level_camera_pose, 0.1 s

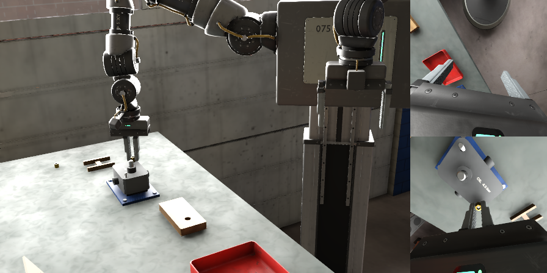R -240 535 1284, 0 100 0, -100 0 7, 12. L 288 318 907, 0 100 0, 97 0 -22, 110. Base. Camera 619, -2 35 94, 100 4 0
R440634571500600500400500507012 L572580477500600500597500478110 B500500500

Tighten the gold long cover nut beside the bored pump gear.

R440634571500600500416500554000
